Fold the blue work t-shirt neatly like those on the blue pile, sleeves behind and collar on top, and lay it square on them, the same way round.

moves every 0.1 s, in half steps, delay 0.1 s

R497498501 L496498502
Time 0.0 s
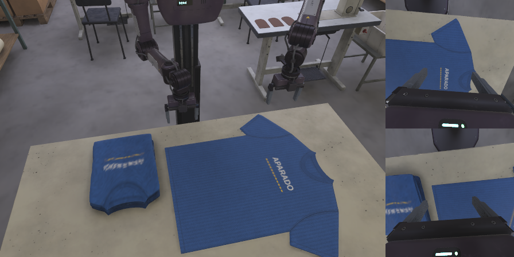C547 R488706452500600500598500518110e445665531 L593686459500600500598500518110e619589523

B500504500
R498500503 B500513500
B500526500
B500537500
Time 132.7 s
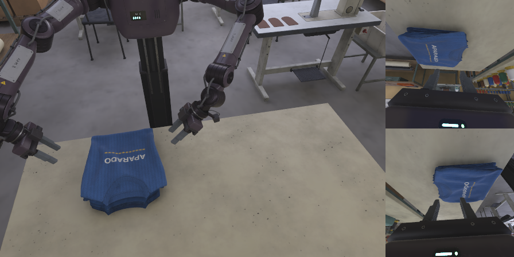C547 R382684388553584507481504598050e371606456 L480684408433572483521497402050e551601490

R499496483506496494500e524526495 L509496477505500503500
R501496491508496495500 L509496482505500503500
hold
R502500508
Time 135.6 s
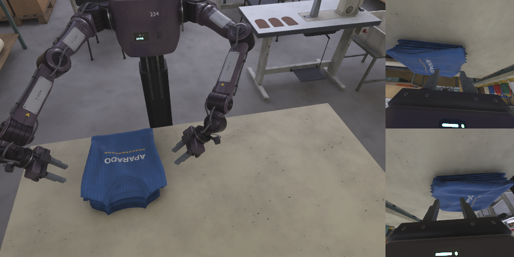C547 R381709385556582512479500598050e374633456 L482710404431571485521500402050e547627487

R503536507e504546500 L502536504e491542495
R503532507e504542500 L502532501e491540495
R502532508e504544500 L501534503e491540495
R502534508e504546500 L500538504e491542495
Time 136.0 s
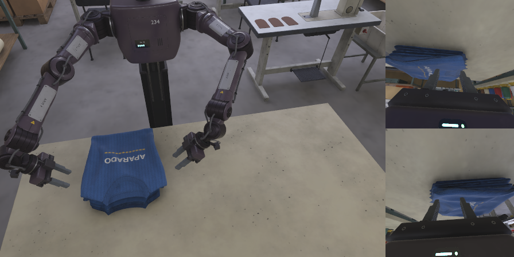C547 R381718385556582512479500598050e375642456 L482718404431571485521500402050e547636487

R503536507e504546500 L501538503e491544495
R503534507e503544499 L501536503e491544495
R503528507e503542499 L502530504e495540497
R501518505e503532499 L502520504e495530497
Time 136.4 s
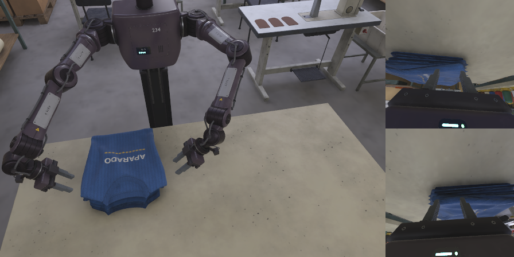C547 R381727385556582512479500598050e375651456 L482727404431571485521500402050e546644487

R502506508e503520499 L502508504e491518495
R502500508
hold
L501500503
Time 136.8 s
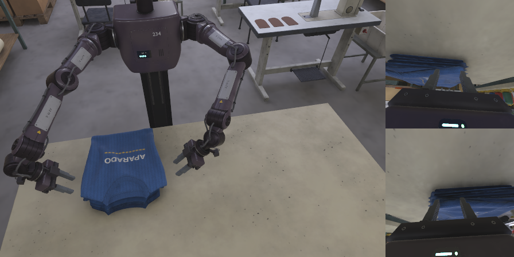C547 R381728385556582512479500598050e374654455 L482728404431571485521500402050e547648487

hold
hold
R503500507 L498508503
R505504508499500497500e496506502 L492518505
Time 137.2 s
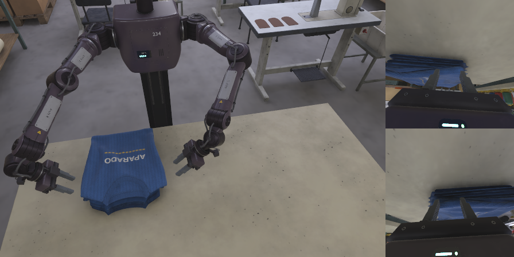C547 R381729385556582512479500598050e375654455 L482729404431571485521500402050e547648487

R507508509e491502504 L489524503
R507510509499500497500e495506501 L490522501
R509510508 L492524502
R509508508501500498500 L493524500
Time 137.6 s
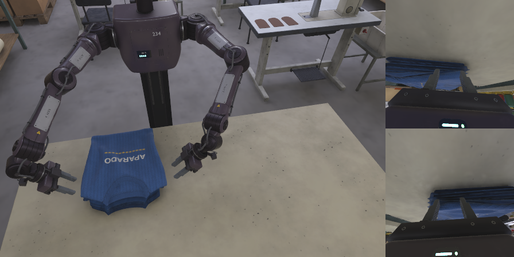C547 R382731385557581512479500598050e373654456 L480734404431571485521500402050e545651486

R511508509 L492524502
R509508508499500497500 L492522502
R510506506 L490516501
R509502508499502497500 L486508501
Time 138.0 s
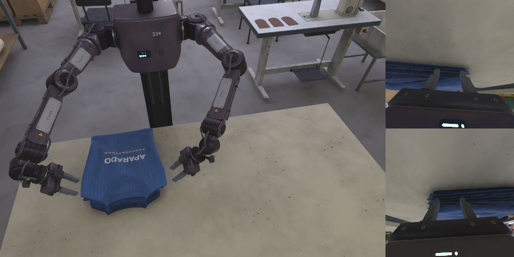C547 R384733385559580513479500598050e373656456 L477739404431571485521500402050e542654485

R513500510 L484504500
R511500509501500498500 L484502500
R512500507 L482502499
R512502507499500497500 L482502499
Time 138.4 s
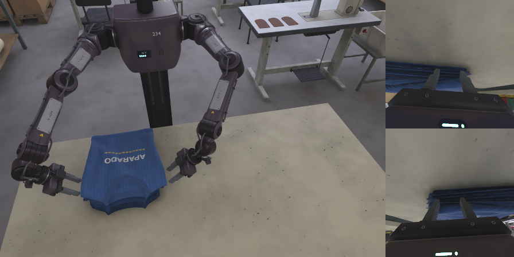C547 R386734386560579513479500598050e373656456 L474741403431571485521500402050e540656483

R512500507499500497500 L484502500
R511500509 L483502501
R511498509501500498500 L485498502
R511496509499500497500 L492494502
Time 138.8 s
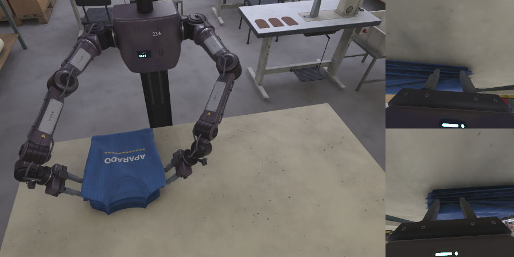C547 R388735386561578513479500598050e374657456 L469741402431571485521500402050e537657482

R514496508499500497500 L495490501
R514496508 L495490501
R513498510501500498500 L495490501
R514496508 L495490501
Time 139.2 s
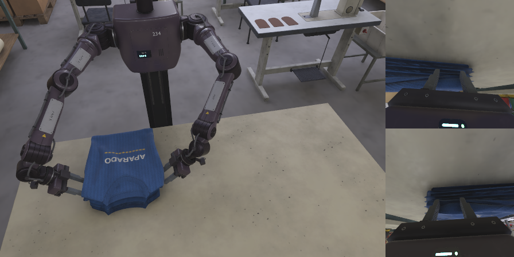C547 R390735386563577513479500598050e373657456 L468740402431571485521500402050e537656482

R514496508499500497500 L493488503
R514496508499500497500 L493488503
R513498510501500498500 L495490501
R514496508501500498500 L490492501
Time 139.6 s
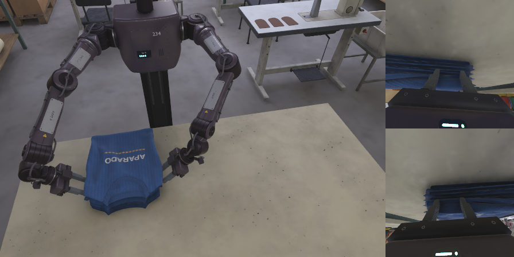C547 R392735387564576514479500598050e373656456 L466738401431571485521500402050e536655481

R514496508499500497500 L490494501
R514496508499500497500 L490492501
R514496508 L490492501
R515496509501500498500 L487494502
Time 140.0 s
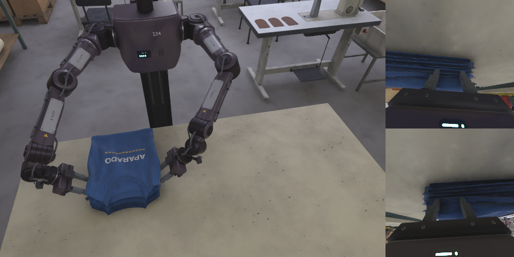C547 R395735387565574514479500598050e373656456 L464737401431571485521500402050e535655481

R515498509 L490494501
R518500509501500498500 L490494501
R520500510499500497500 L490496501500502500500
R520498510 L486496501
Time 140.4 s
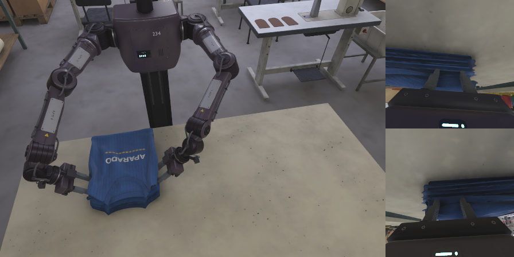C547 R397735387566574514479500598050e373656456 L462736401431571485521500402050e534655480

R520498510502498497500 L481496500
R519500511 L478498501
R515502509 L480500502
R514500508 L477500503
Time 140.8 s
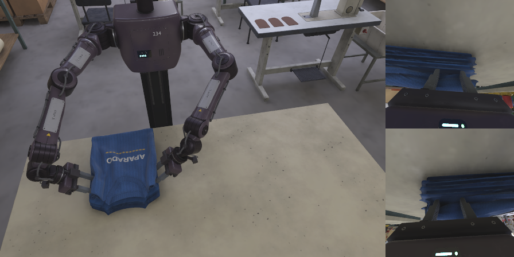C547 R401734388567573514479500598050e373656456 L459735400431571485521500402050e532654480

R514500508 L480500502
R515500509501500498500 L483498501
L487500502
hold
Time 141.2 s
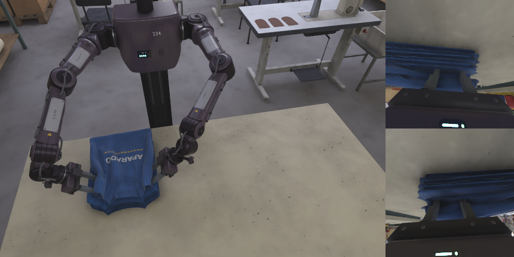C547 R403734389568572515479500598050e373655456 L456735399431571486520500402050e530655479

hold
hold
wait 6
R497502505 L508500502
R491504504499500502500 L514500504
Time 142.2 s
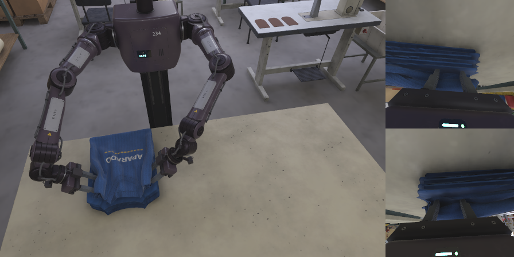C547 R403734389568572515479500598050e373655456 L455735400431571486520500402050e529655478

R486504503500502504500 L520502505
R484502504500502504500 L520502505
R482504503500500504500 L522504506
R482502503500500504500 L522504506
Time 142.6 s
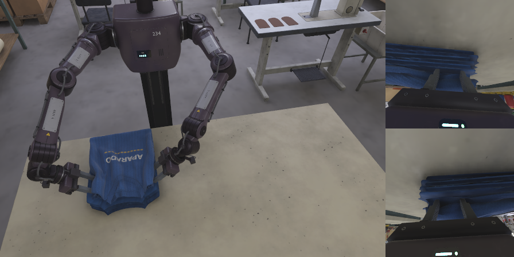C547 R400734388567573514479500598050e373655456 L458735400431570486520500402050e531655479

R484502504 L518498506
R480504502500502504500 L516498505
R480504502 L516498505
R477504503499500506500 L516498505
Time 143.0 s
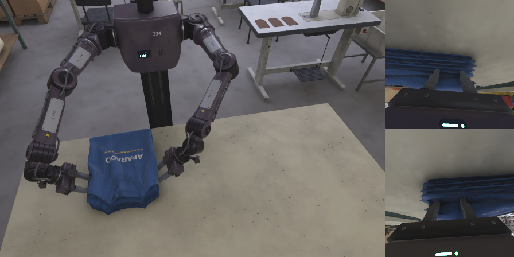C547 R397734388566574514479500598050e373656456 L462736401431571486521500402050e534655480

R477504503 L516498505
R478504501499500506500 L516498505
R480504502499500506500 L518498506e503496502
R482502503497500505500 L518498506e503496499
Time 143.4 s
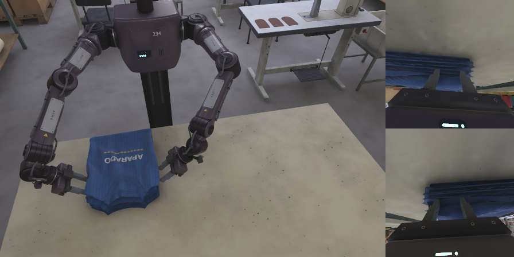C547 R393735387564576514479500598050e373656456 L466736401431571486520500402050e536654481

R485496502498500503500 L518498506e502500501
R486494503498500503500 L516498508e501500503
R492496505 L510498506
L505498503
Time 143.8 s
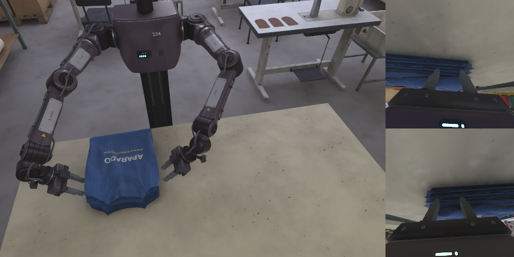C547 R389735386562578513479500598050e373656456 L469736402431571486520500402050e538653482

hold
hold
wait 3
L501496505
hold
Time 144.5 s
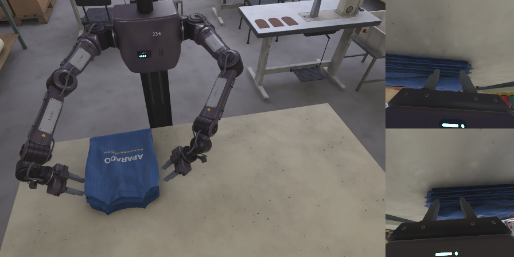C547 R389735386562578513479500598050e373656456 L469736402431571486520500402050e538653482

hold
hold
R495488504501502503500 L510490503
R487480502500502504500 L516480505499500497500
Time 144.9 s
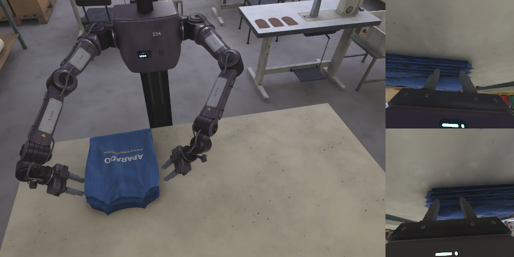C547 R389735386562578513479500598050e373656456 L469735402431571486520500402050e539653482

R485476502499500506500 L519476507500500496500
R485476505499498506500 L519478507500500496500
R488470504499500506500 L518472506500500496500
R490464506499500506500 L515466506502500497500
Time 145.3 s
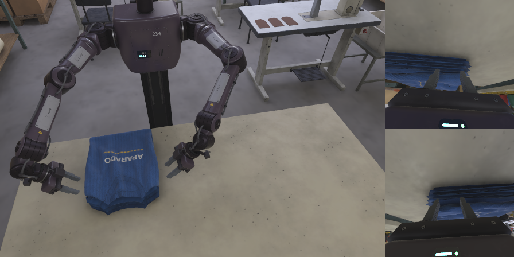C547 R385730385558580513479500598050e372653456 L473730403433573486520499402050e541649483

R492456505497500505500e504478498 L513456505502500497500
R495450504497500505500e507476497 L510452506501500494500
R497448505499500506500e505470499 L511448504501500494500
R499452506 L511452504500500496500
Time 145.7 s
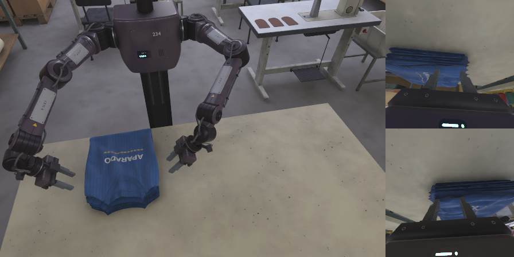C547 R383721385555583511479501598050e371646456 L476721403436576486521500402050e544643485

R501468505501500503500 L507470504
R501488505
hold
hold
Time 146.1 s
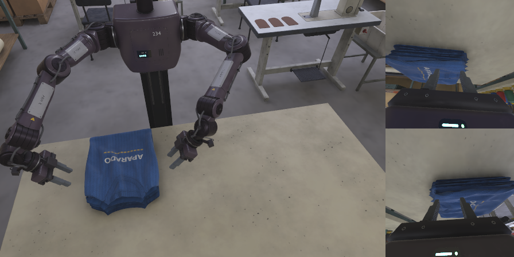C547 R383716385553584511479500598050e371641456 L477716404437576486521500402050e544639486

hold
hold
R496490514499500502505 L507490511501500498505
R490482520498500503512 L514482520501500494512
